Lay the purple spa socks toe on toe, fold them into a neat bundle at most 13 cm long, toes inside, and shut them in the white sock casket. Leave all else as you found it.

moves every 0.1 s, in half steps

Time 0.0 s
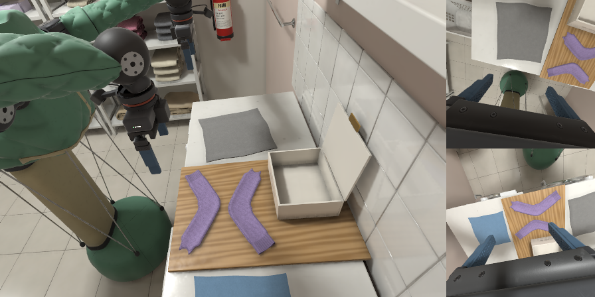C544 R454598348500600500496500600110e351516277 L460600463500600500504500400110e427557584

R497496503 L497498503500500500495
R497502503505504497500 L499506504
R499512504513508493500 L502518510500500500482
R500528506526516489500 L506540515
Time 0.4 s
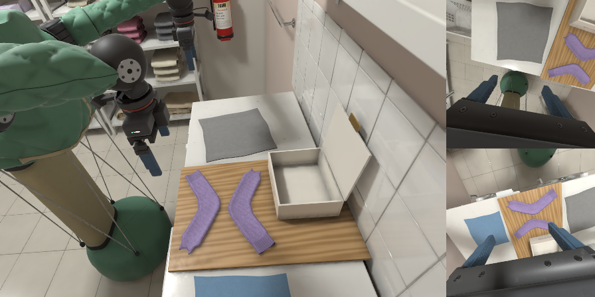C544 R454599348503600505499496600110e350519275 L461602463500600500504500400092e427559584

R501542510539526484500 L511560520
R502546510542530479500e461614444 L514570521500502500486
R502542508540528480500e459588461 L512566522
R501538510541526481500e459586467 L510562524500500498486
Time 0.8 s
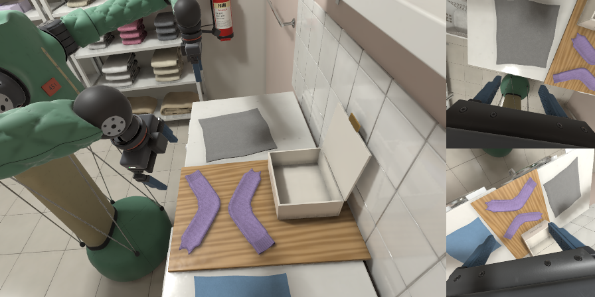C544 R455611350522591534517462591110e339543263 L464618468500600500503500400068e426567588

R501532510537522482500e462584472 L510556524
R500528508530520486500e469552483 L509548518
R500524506526518487500e476510496 L508540515
R499524504526516487500e477488500 L508540515
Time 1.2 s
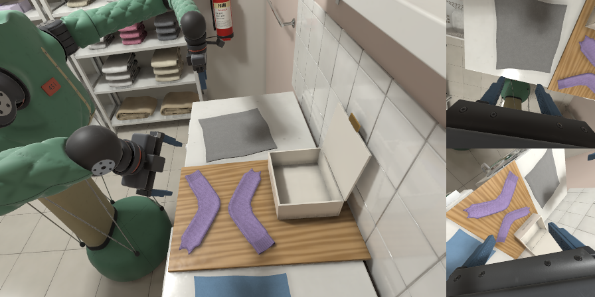C544 R456616352536580548524442578110e330553259 L466627471500600500504500400064e425573591

R501530504531520486500e479496499 L509548518500502500486
R501538506541526481500e480520495 L512564524
R503544505546530478500 L515574525500500500487
R508536506537522482500 L513562519
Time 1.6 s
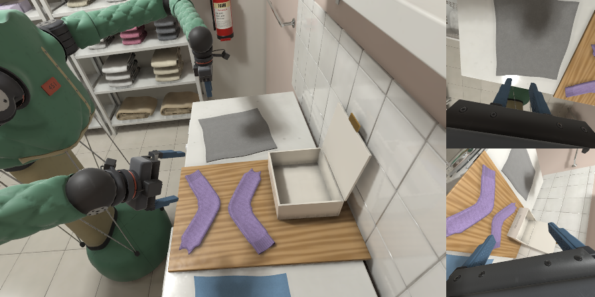C544 R458626352558555560527417550110e323552259 L470643476500600500503500400037e424580593

R509528510528514489500 L510548516
R509526512524510490500 L508542515500502500495
R523530533517494494500 L506540515e501518498
R541534558508472500495 L506534515500500498500
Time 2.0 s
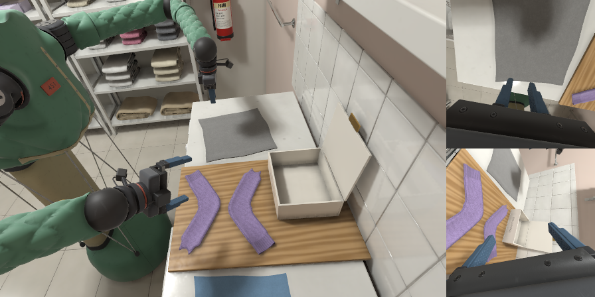C544 R463633358560542568522410537110e325569256 L472652479500600500502500400032e423585594

R551536570498464507500 L504520509
R550530568486466512500
R549526562477470514484
R548526560469480516500
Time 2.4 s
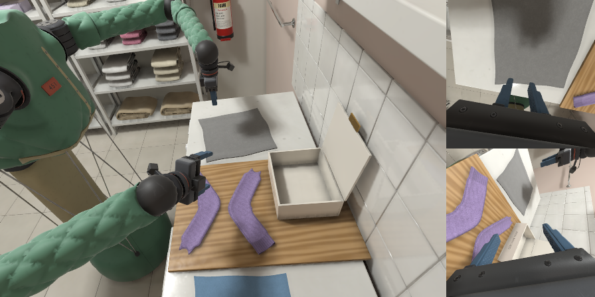C544 R475641371537555575519417552089e346599259 L473655479500600500502500400032e423586595

R550528560461490518500
R555528560456496521482
R559530563450500523500
R564532566444502524482
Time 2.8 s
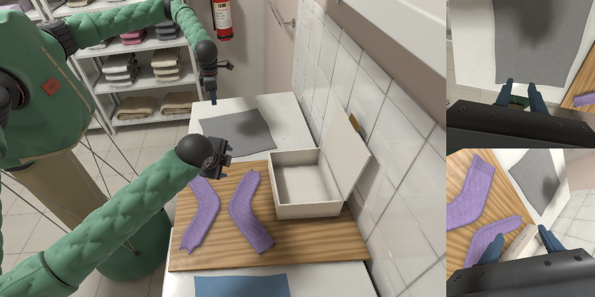C544 R486647383525579556528438573071e375617272 L472654479500600500502500400032e422586595

R566532566440504525500
R564530564440504525500
R559532563442504525484
R554540560446504524500
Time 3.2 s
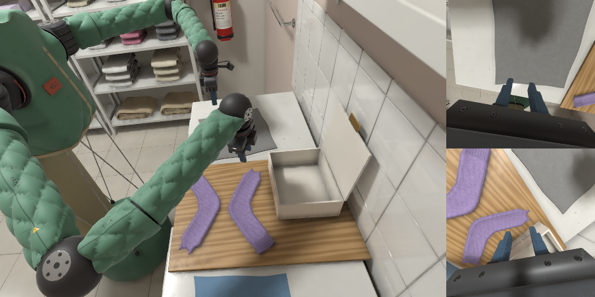C544 R503656398506599513540486591037e409620296 L473655479500600500502500400032e423586595

R543554547457502519500
R526572529472500511500
R509582510487500505500
R498586500
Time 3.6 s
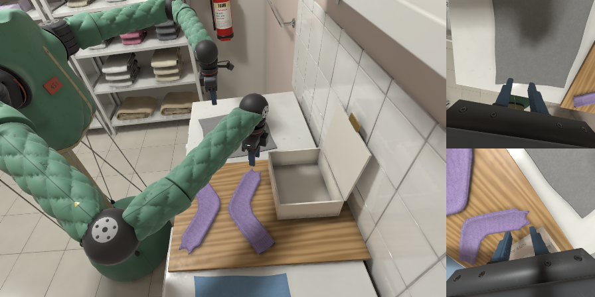C544 R508670403498600495541505591037e423623313 L473655479500600500502500400032e423586595

R496572499
R498554499
R498530500
hold
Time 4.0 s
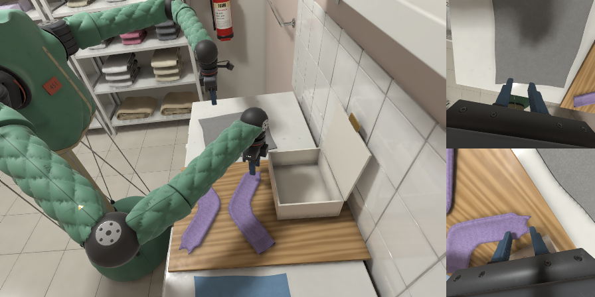C544 R508683403498600495540505591037e422627314 L473654479500600500502500400032e422586595

hold
hold
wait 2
R496494501 L496494501
hold
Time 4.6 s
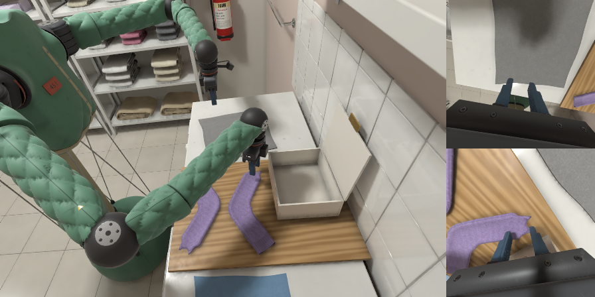C544 R508683403498600495541505591037e422627313 L472654479500600500502500400032e423586595

hold
hold
R496498501
R495502503
R496506507
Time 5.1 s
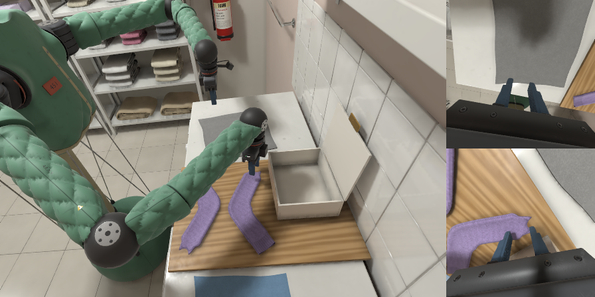C544 R508683403498600495541505591037e422628313 L472654479500600500502500400032e423586595

R496506507
R496506507500502500500
R496506507
R494506508
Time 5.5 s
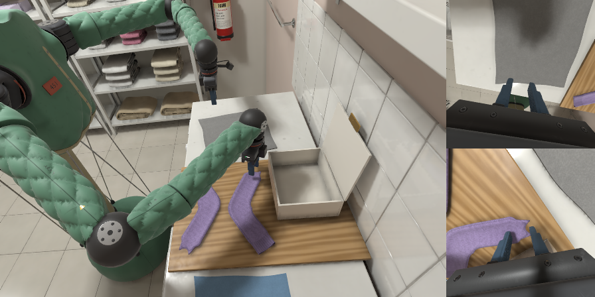C544 R507685405497600495541505591037e422629314 L472654479500600500502500400032e423586595

R495506505
R497508503
R498508500
R498506500
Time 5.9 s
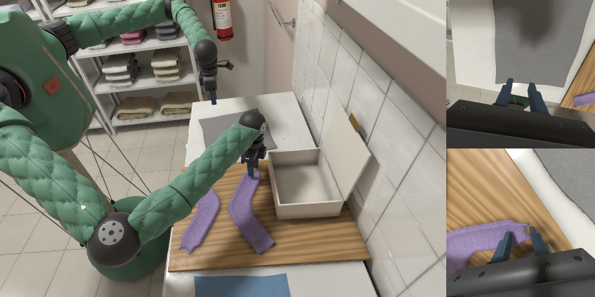C544 R507687405497600495541505591037e422630315 L472654479500600500502500400032e423586595

R498506500
R499508502
R499508502
R498508500
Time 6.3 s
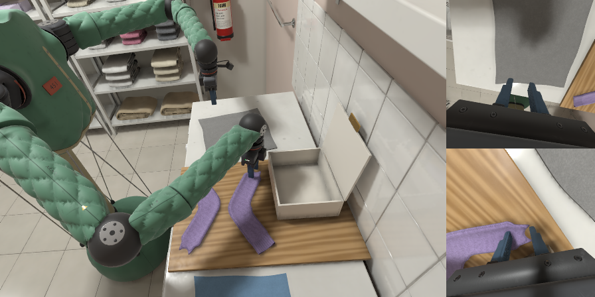C544 R507690405497600495541505591037e422631315 L472654479500600500502500400032e423586595

R498508500
R498496500
hold
hold
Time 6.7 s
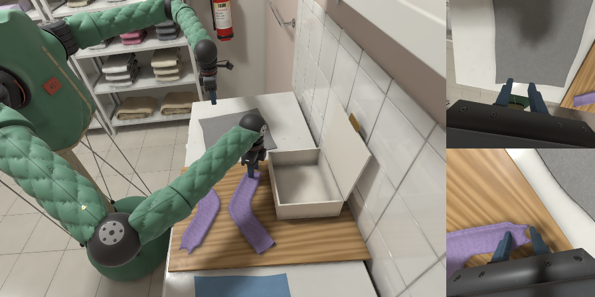C544 R507690405498600495541505591037e422631315 L472654479500600500502500400032e423586595

hold
hold
hold
R498500499
R497500497500500498490
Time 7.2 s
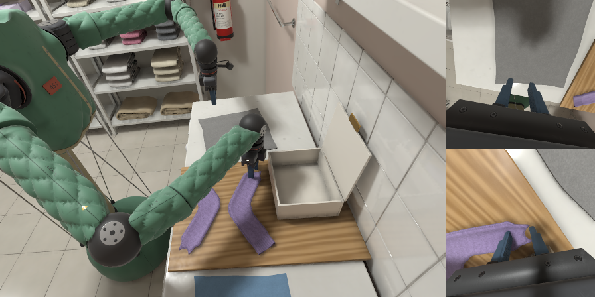C544 R507690405498600495541505591037e421631315 L472654479500600500502500400032e423586595

R497500495500500500490
R495500495500500500490
R494500493500500500490
R494500491500500500490
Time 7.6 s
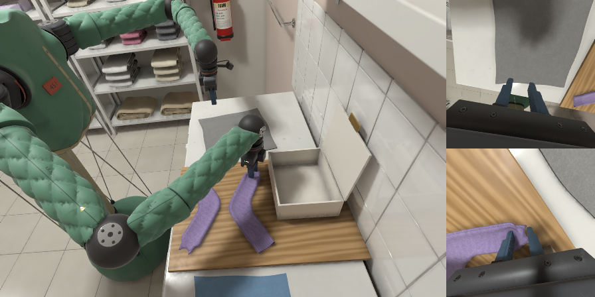C544 R507690404498600496541505591027e421631314 L472654479500600500502500400032e423586595

R494500491500500500491
R494498491498500500492
R494498493498500500494
R497498497
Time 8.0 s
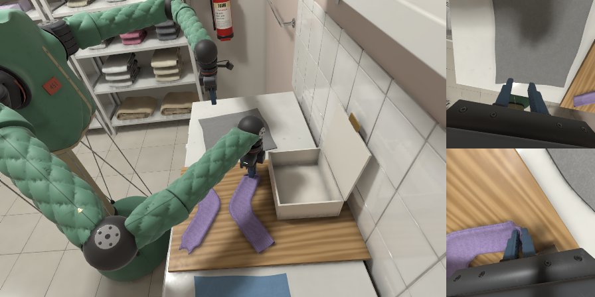C544 R506690402498600495541506591008e420630313 L472654479500600500502500400032e423586595

R498492499
R496482499
R495458497
R495434495
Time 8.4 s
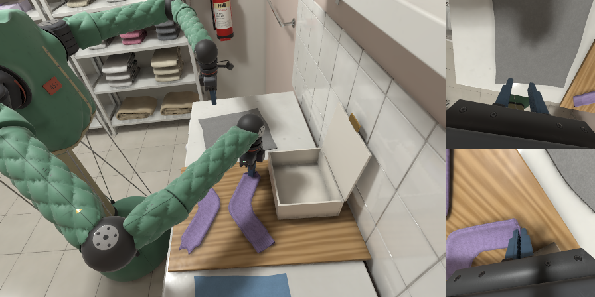C544 R505686402498600495541506591003e420629312 L472654479500600500502500400032e423586595

R496414493
R494410491
R495440495
hold
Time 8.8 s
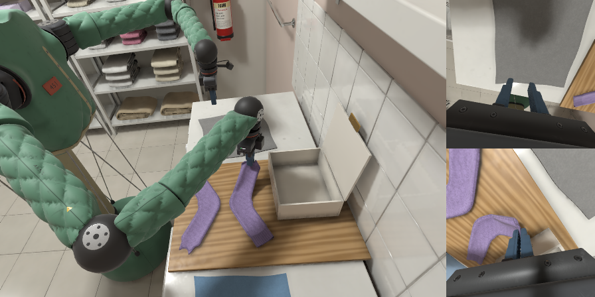C544 R505670400498600495541506591003e421622309 L472654479500600500502500400032e422586595

R499496502
hold
hold
hold
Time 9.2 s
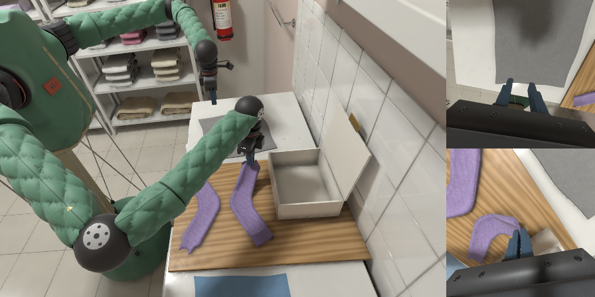C544 R505670400498600495541506591003e421622309 L472654479500600500502500400032e423586595

hold
R497496503
hold
hold
hold
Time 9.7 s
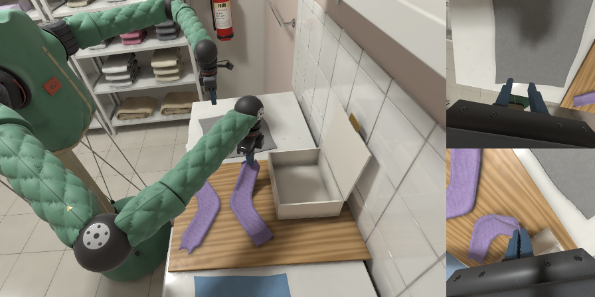C544 R505670400498600495541506591003e421622309 L472654479500600500502500400032e423586595

R496482509502500500500
R491464521
R487440536501500498500
R484422550501500498500
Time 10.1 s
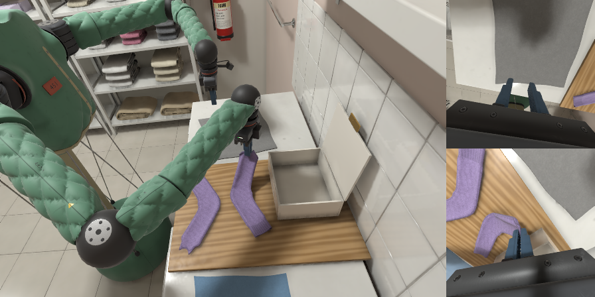C544 R503660406499600496541504591003e423620311 L472654479500600500502500400032e422586595

R481410556504500499500
R480402561504502499500e539448533
R482402558504502499500e539438531
R487404553503506497500e536428528
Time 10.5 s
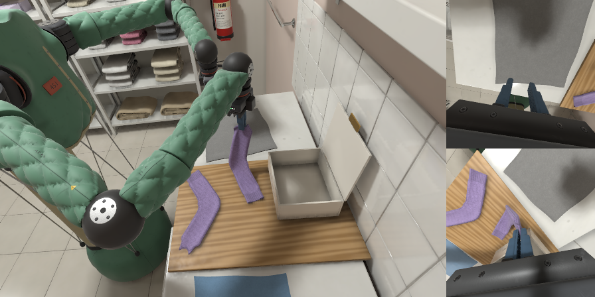C544 R500640418500600499543501590003e429609315 L472654479500600500502500400032e423586595

R502426539504522499500e533440531
R523446519502540500500
R546472495502560500500
R560488475502574500500
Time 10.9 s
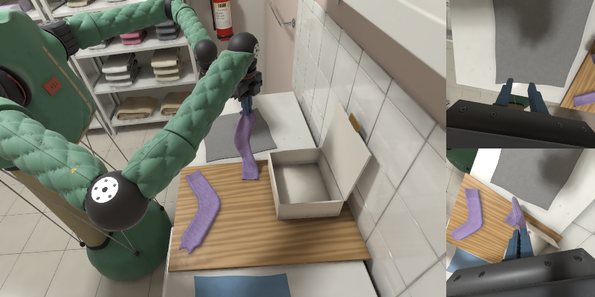C544 R507631421500600500572500570003e434600319 L472654479500600500502500400032e423586595

R560496460500580500500
R556496451500584500500
R548496445500584500500
R539498441500584498500
